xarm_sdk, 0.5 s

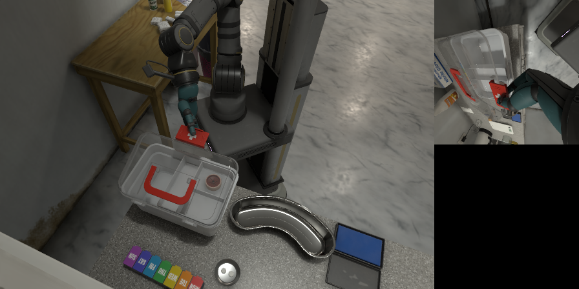R 280 298 184, 14 99 -7, -6 -6 -100, 0, tips 13 31 104, 14 43 105, 5 37 54. Camera 381 700 699, -22 -55 -80, -92 38 -1
arm.set_servo_cartesian([279.7, 298.0, 184.3, -94.2, 3.1, -8.2])
arm.set_gripper_position(0)
arm.move_thumb(13.2, 30.8, 103.9)
arm.move_index(14.0, 43.1, 105.3)
arm.move_middle(5.3, 37.4, 54.1)

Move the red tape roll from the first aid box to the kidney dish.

arm.set_servo_cartesian([333.3, 352.9, 263.0, -101.3, 8.6, -8.8])
arm.move_thumb(13.4, 36.3, 102.0)
arm.move_index(15.0, 38.2, 103.8)
arm.move_middle(5.3, 37.6, 54.2)
